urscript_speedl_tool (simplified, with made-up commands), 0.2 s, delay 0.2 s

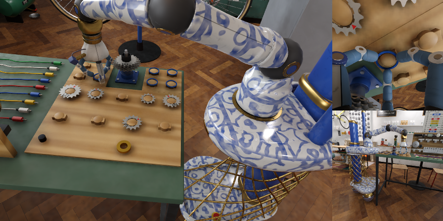R -210 523 678, 0 100 0, -45 0 89, 36, tips 0 -27 132, 22 13 132, -22 13 132. Base. Camera 1401, 5 71 70, 100 -8 0

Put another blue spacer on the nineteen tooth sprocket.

speedl(in_tool([0.000, -0.001, -0.098, 0.00, 0.01, -0.96]), a=5)
rq_move(217)
set_thumb([0.000, 0.007, -0.001])
set_index([-0.009, -0.008, -0.005])
set_middle([0.007, -0.003, -0.003])
set_base([0.000, 0.000, 0.00])
